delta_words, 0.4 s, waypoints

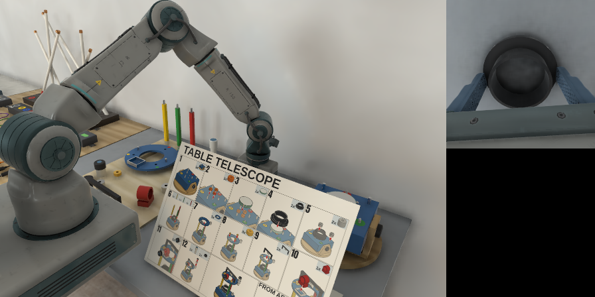R 103 589 857, 0 100 0, 84 0 -55, 95. Base. Camera 619, 0 45 89, 100 -1 0

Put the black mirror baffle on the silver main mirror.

R up 3 tipaway 0 close 27 B500500500
